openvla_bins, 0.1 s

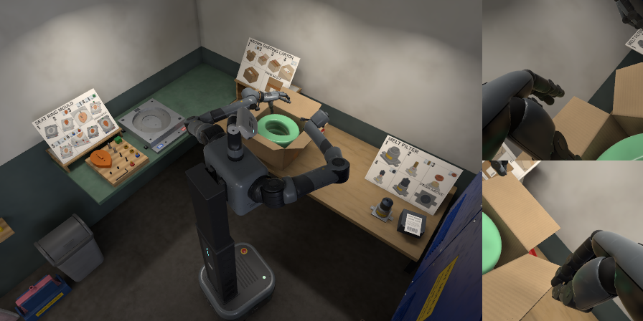R 425 -194 1920, 8 53 84, 33 -81 48, 0, tips 17 40 123, 24 52 125, 6 50 124, -13 52 121. L 233 -323 2055, 53 45 72, -81 52 27, 96, tips 17 13 122, 29 -106 123, 6 -107 125, -18 -107 121. Base. Camera 1694, -2 -66 -75

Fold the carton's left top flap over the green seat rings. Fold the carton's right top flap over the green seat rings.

128 128 128 128 128 128 0 128 128 128 128 128 128 128 128 128 128 128 128 128 128 128 128 128 128 255 128 128 128 128 128 128 128 128 128 128 128 128 129 128 128
